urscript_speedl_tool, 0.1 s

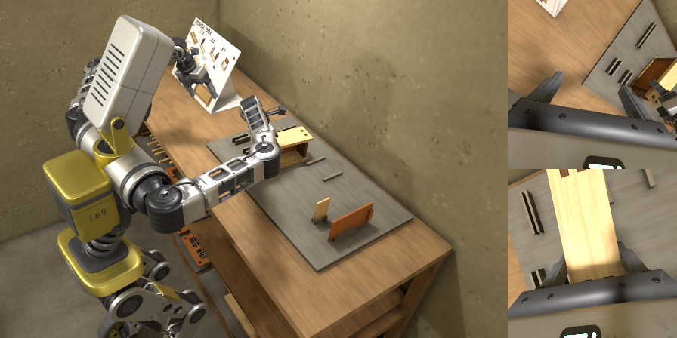R 113 903 1188, 42 88 22, 43 1 -90, 80. L -153 807 1355, 38 91 14, 82 -27 -51, 99. Base. Camera 1014, 3 65 76, 100 -5 0

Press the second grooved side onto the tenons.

speedl(in_tool([0.014, -0.001, -0.027, 0.00, 0.00, 0.00]), a=5) # right
rq_move(94) # right
speedl(in_tool([0.000, 0.000, 0.000, 0.00, 0.00, 0.00]), a=5) # left
rq_move(25) # left
set_base([0.000, 0.000, 0.00])
